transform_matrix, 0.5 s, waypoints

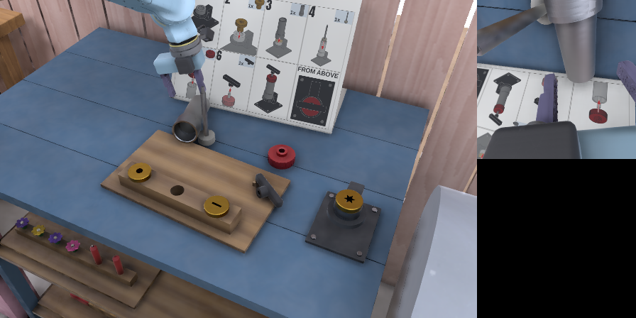R 710 198 902, 15 -20 -97, -75 62 -24, 64. Camera 385 -581 1483, 34 63 -69, 87 -48 -1
matrix: -0.648 -0.746 0.152 0.710 -0.760 0.619 -0.199 0.198 0.054 -0.244 -0.968 0.902; gripper: 0.064

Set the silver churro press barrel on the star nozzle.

matrix: -0.648 -0.747 0.146 0.714 -0.758 0.617 -0.211 0.185 0.068 -0.247 -0.966 0.842
